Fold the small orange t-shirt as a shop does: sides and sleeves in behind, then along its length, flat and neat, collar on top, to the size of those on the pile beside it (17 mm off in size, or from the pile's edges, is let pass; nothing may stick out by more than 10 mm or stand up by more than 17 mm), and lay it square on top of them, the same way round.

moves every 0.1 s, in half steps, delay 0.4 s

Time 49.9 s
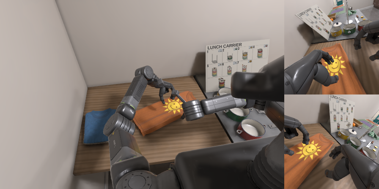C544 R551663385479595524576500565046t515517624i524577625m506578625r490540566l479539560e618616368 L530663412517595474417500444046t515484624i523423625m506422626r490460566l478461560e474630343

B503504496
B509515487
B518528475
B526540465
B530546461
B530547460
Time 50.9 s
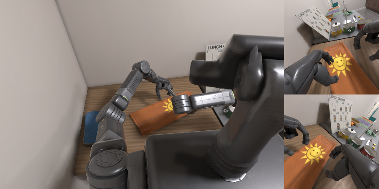C544 R543663393482595526583500556046t515517624i524577625m506578625r490540566l479539560e609616369 L525664423514595472412500453046t515484624i523423625m506422626r490460566l478461560e463630357

hold
hold
hold
hold
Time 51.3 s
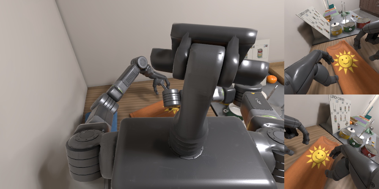C544 R539663400484595528587500550046t515517624i524577625m506578625r490540566l479539560e603616370 L523664430512595471408500460046t515484624i523423625m506422626r490460566l478461560e456630371

hold
hold
hold
hold
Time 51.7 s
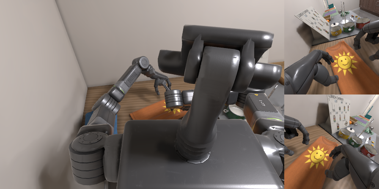C544 R540663399483595528586500550046t515517624i524577625m506578625r490540566l479539560e603616370 L525663429512595471409499460046t515484624i523423625m506422626r490460566l478461560e456630371

hold
hold
R497504499499500503500 L500502496499500503500
R496510498498500504500 L499508491
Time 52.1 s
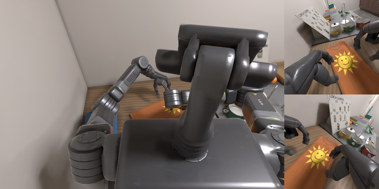C544 R540663399484595528586500550046t515517624i524577625m506578625r490540566l479539560e603616371 L524663430512595471409500460046t515484624i523423625m506422626r490460566l478461560e456630371

R495516496497500507500 L500516488499500506500
R495520496497500507500 L499520487497500507500
R493524497497500507500 L500524486497500507500
R493528500497500507500 L499528484497500507500
R494530499 L499532487497500507500
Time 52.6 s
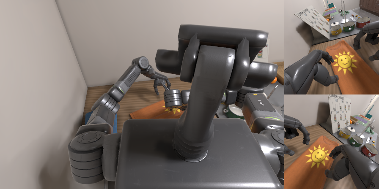C544 R540664399483595527586501550046t515517624i524577625m506578625r490540566l479539560e603617370 L524664429511595471409499460046t515484624i523423625m506422626r490460566l478461560e456630371

R494532499498500504500 L500532488
R496532498 L501530490499500503500
R497530499e498510497 L500530493
R497528499e496508498 L500528493
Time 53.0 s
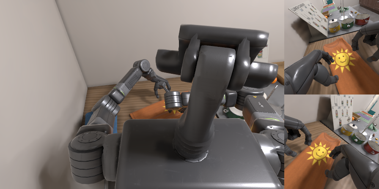C544 R538668399479594525586506550046t515517624i524577625m506578625r490540566l479539560e604620369 L524668427508595469409494460046t515484624i523423625m506422626r490460566l478461560e456632370

R498524501e496506498 L500526496
R498520501 L501520497
R500514500 L501514497
R500508500 L501508497
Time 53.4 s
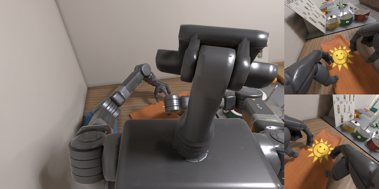C544 R537676399477594524586508550046t515517624i524577625m506578625r490540566l479539560e603623368 L524675425505595468409491460046t515484624i523423625m506422626r490460566l478461560e457634369

hold
hold
hold
hold
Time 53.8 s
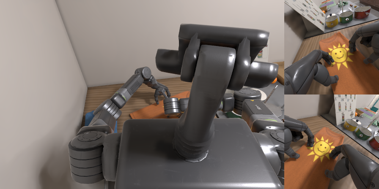C544 R537680399477594524586508550046t515517624i524577625m506578625r490540566l479539560e603625367 L524680425505595468409491460046t515484624i523423625m506422626r490460566l478461560e457636368

R499506498 L501504497
R499512498 L501512497
R499518498 L499518498
R499516498 L500516500
R499514498 L500512500
R501514497 L499512498
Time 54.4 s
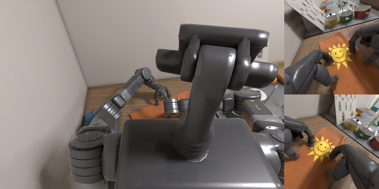C544 R537681400477594524586508550046t515517624i524577625m506578625r490540566l479539560e603625367 L524681425505595468409491460046t515484624i523423625m506422626r490460566l478461560e457636367

R499514498 L498512497
R498510497
Rm499502502 Lm500498501
Rm499502503 Lm500497502
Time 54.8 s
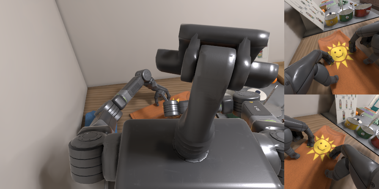C544 R537684400477594524586508550045t515517624i524577625m506577625r490540566l479539560e602627367 L524684425505595468409492460045t515484624i523423625m506424625r490460566l478461560e458637367

R498506497m499503503 L496508498
Lm499496502
Rm499503503 Lm499496502
hold
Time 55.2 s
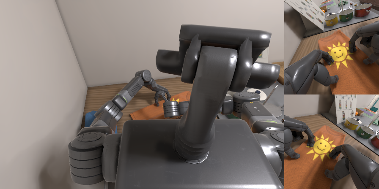C544 R537684400478594525586507550045t515517624i524577625m507576624r490540566l479539560e602627366 L525684425506595469409493460045t515484624i523423625m507425624r490460566l478461560e459637367

Lm499496502
R498508497m499504502 Lm499495503
hold
L496508498
R499508498 Lm499494502
Rm498504502 Lm499494502
hold
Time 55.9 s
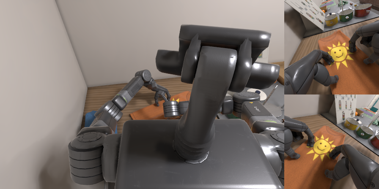C544 R537684399478594525586507550045t515517624i524577625m507577625r490540566l479539560e602627367 L525684425506595469409493460045t515484624i523423625m506424625r490460566l478461560e459637367

R499508498500500500500 L498510497500500500500
R498510497502500496500 L496510498501500494500m499494502
R498510497505500492500m499505502 L496510498502500492500
R498510497504500491500 L496510498504498491500
R498508497504500488500m500505502 L496510498504498491500m499493502
R498508497504500488500 L496510498504500488500
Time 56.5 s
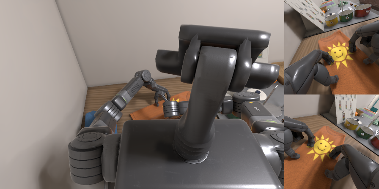C544 R537684400478594525586507550045t515517624i524577625m506577625r490540566l479539560e602627367 L524684425506595469409493460045t515484624i523423625m506424625r490460566l478461560e458637367

R499510498505500490500 L498510497504500488500
R501508497505500490500 L498510497504500488500m500494502
R501508497504500491500 L501510497502500492500t499500500
L501508497
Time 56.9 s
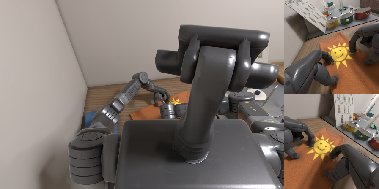C544 R537684399485594529586498550046t515517624i524577625m506577626r490540566l479539560e599627367 L524684425514595473409502459046t515484624i523423625m506423626r490460566l478461560e456640365

Rm500502500 Lm500498500
Rt499498501
Rt498498501m501501500 Lt498501500m500499499
R503506501t498498501m501500500 Lm500500499
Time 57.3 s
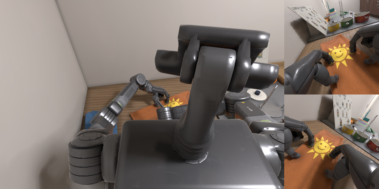C544 R537684399491594533586491550046t516518624i524577625m506579627r490540566l479539560e595628368 L524684425521595475409509459047t516483624i523423625m506420627r490460566l478461560e454643362

Lm501500499
Rt498498500 Lm501500499
Rm500499499 Lt498500501m501500500
Rt498498500 Lm500501500
Lt499496500i500502500r500500499
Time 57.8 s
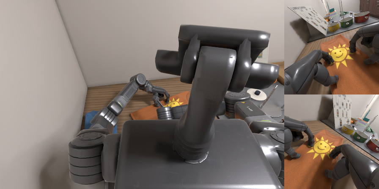C544 R537684399491594532586491550046t516517625i524577625m507580626r490540566l479539560e595628368 L524684425521595475409509460047t516484624i523423625m506420626r490460566l478461560e454642362

Rt497498500m500499500 Lt500491499i500505500m499505499r500500497l500500498
Lt500488498i500506499m499506499l501500497
R502508499500500500500 L499508498500500500500t499492499r500500497
R503508501499500503500 L499508498499500503500i500502500m500503500r500500497l501499497
R503508501498500504500 L502508499499500506500t498500500r500500497
R503508498496500505500 L502508499497500507500t498501500r500499498
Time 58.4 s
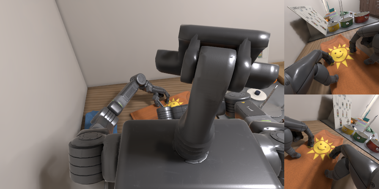C544 R537684399491594532586491550046t515516624i524577625m507578625r490540566l479539560e595628368 L524684425520595475409509460040t516480624i523426625m506423625r490460565l478461559e454642363

R502508499 L501508497497500507500
Lt498501500r500499500
L498508497t498502501r500500501l500500501
Rm499501500 Lm500500501r500500502l500501502
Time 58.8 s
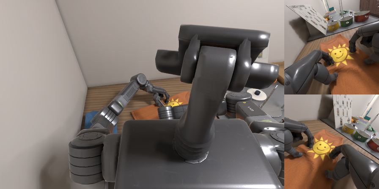C544 R537684399488594531586494550046t515516624i524577625m507577625r490540566l479539560e596628368 L524685425519595475409507460032t517475623i523429625m506427625r490460561l479460555e454642363

hold
R501506497 Lr500500502
Ll500500501
Rt498499500
Ll500500501
Rt498500500m500501501 Lr500500501
Rt500505500i500496500m500496500 Lt499493499i500504500m500504500
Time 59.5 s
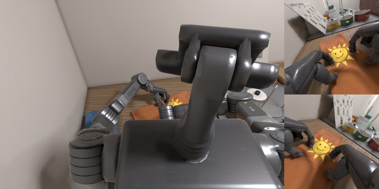C544 R537684399487594531586496550046t515516624i524577625m506577625r490540566l479539560e597628368 L524685425517595474409505459032t517476624i523429625m506427625r490459563l479461557e455641364

L498510497500500500500t500479494i499511498m500511497r500500499l500500499
R501508497i500496500m500495500 Lt502465486i498519495m499519494r500500497l501500497
Rt500505500i500496500m500496500 L498508497t503464482i498520493m499520492
R501506497501500497500i500496500m500496500 L498504497500500500500t503475487i498516494m499515495r500500497l501499498
Rt499505500m500496501 L496506498t503476487i498517494m499513496r500500497l500499498
Rt499505500i500496501m500496501 Lt503475486i498518493m499514495l500499498
R501508497501500497500i500496500m500496500 L496508498500500500500t503473485i499519493m499515494r499500497l500500498
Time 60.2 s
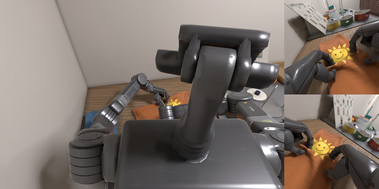C544 R537684399487594531586495550041t516518624i524573625m506574625r490540566l479539560e597628368 L524685425517595474409506459006t517459620i522439623m506436622r490459563l479461557e455642363

R499508498t499506500i500495500m500495500 Li498520493m500515494l500499498
Ri500494500m500495500 L496510498t503472484i498521492m500516493r500499498
Rt498506500m500495500 L496510498498500501500t503471484l500499498
R502506499501500497500t498506500i500495500m500495500 L498510497497500499500i497522491m498516493r500499499
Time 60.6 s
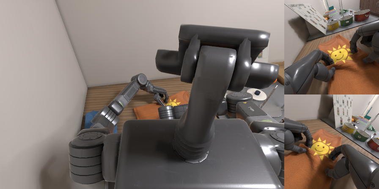C544 R537684399488594531586495550034t516521625i524569625m507570625r490540566l479539560e597628368 L524685425518595475409506460003t517457620i522439624m506440622r491460560l479460554e455642363

Rt498506500i500494500m499495500 Lt502470483m497517493r499499499
R502508499t498507499i500494500m499495500 Lt502470483
Rt498507499i500494500m500495500 Li500522491r500498499
Rt498507500i500494500m500495500 Lt503468482
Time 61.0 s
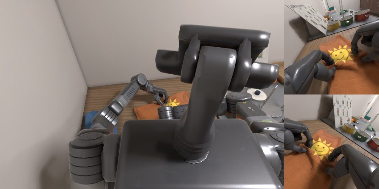C544 R537684399488594532586494550024t517525625i524563626m507565625r490540566l479539560e596628368 L524685425519595475409507459002t519457620i525439625m509441622r490459557l478459552e455642363

Ri500494500m500500499 Li499522490m496517492
R501506497t499506500i500493499m500501500
Rt499504499m500499500 L500508496t501467481i495523490m495518491
Rt500519493i497490496m499490497r500501499l500500499 Lt500465480i490521491
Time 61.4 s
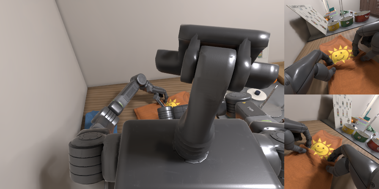C544 R537684400489594532586493550014t516530625i524557626m506562625r490540566l479539560e596628368 L524685425520595475409508459001t518458621i520440625m509442623r490458556l478459551e455642363

R503508498t502535484i494483492m498482493r500500497l501500497 L498510497m497519491
Rt505545474i492477488m498478489
Rr500500497 Lt501463479
Ri490478489r500500497l501500497 Li490520491
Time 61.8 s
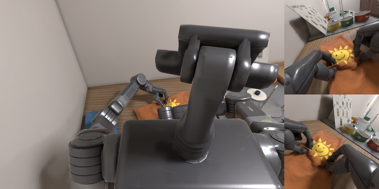C544 R537684399489594532586493550008t517534626i525552626m507561625r490540566l479539560e596628368 L524685425520595475409508459002t521459622i529442625m508442624r490457556l478459551e455642363

Ri491477488 Lt501462478m501517491
Rt505544475i491476488m498481490r500500497 Li491522490
Rt505544474r500500497l500500498 Li495524489
R501504497m498481489l500500498
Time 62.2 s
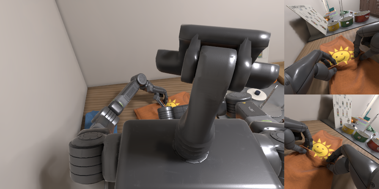C544 R537684399489594532586493550002t517537625i526551626m506556624r491540563l479539557e596628368 L525685425520595475409508460001t520460623i530443625m504445623r490457556l478459551e455642363

R501500497r499501498 L495506496500500500500i493524489
R501494497l500501498 L495500496
R501486497499500498500r499501499 L495490496501500497500
R501478497r500501499 L495482496501500494500
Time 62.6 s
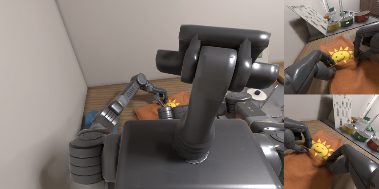C544 R537684399489594533586493550002t517537625i525552626m506556624r491540560l480539555e596628368 L525685425520595475409508460001t519459622i525441626m504445623r490457556l478459551e455642363

R501472497501500497500r500501499l500501499 L495472496503500493500
R501468497501500497500i491476488 L498468497505500492500
R502466499501500497500r500501499e497478511 L500466496505500492500
R500468500r500502499l500501500e497470514 L498468497502498492500
